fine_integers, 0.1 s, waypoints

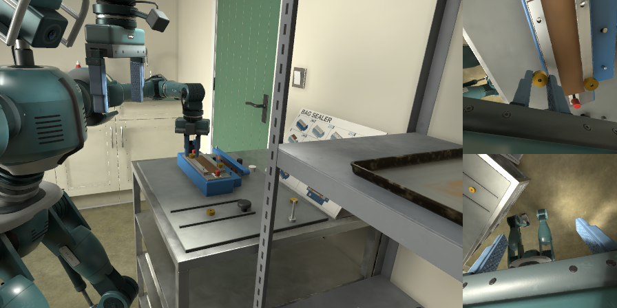R 379 -173 383, 0 0 -100, 0 -100 0, 110. L 351 322 127, 0 0 -100, 99 13 0, 24. Base. Camera 681 -690 481, -18 93 -31, 98 20 5
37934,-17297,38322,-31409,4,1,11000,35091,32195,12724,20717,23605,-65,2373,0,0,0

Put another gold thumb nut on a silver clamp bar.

37917,-17294,38432,-31414,4,-3,11000,36029,37498,12724,17673,25964,-33,25,6,-16,-2
